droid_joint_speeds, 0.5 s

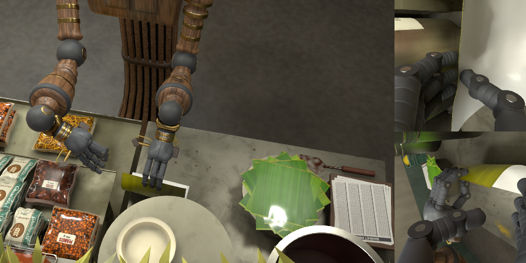R joints 45 -11 70 46 -92 118, 695 56 1198, 14 83 -54, -9 -53 -84, 39, tips 0 17 124, 23 74 147, 0 74 147, -23 74 147. L joints 20 -5 100 1 -71 -7, 710 190 1108, 76 -9 -65, -64 8 -76, 0, tips 0 9 144, 23 -11 147, 0 -8 146, -23 -11 147. Torso joints 925. Camera 1224 320 2410, -49 -1 -87, -15 99 7

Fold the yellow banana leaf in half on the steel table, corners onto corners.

[0.00, 0.00, 0.00, 0.00, 0.00, 0.00, 0.69, 0.000, 0.000, 0.000, 0.000, 0.000, 0.000, 0.000, 0.000, 0.000, 0.000, 0.000, 0.000, -0.32, 0.01, -0.11, 0.09, 0.98, -0.06, 1.00, 0.000, 0.000, 0.000, 0.000, 0.000, 0.000, 0.000, 0.000, 0.000, 0.000, 0.000, 0.000, 0.000]
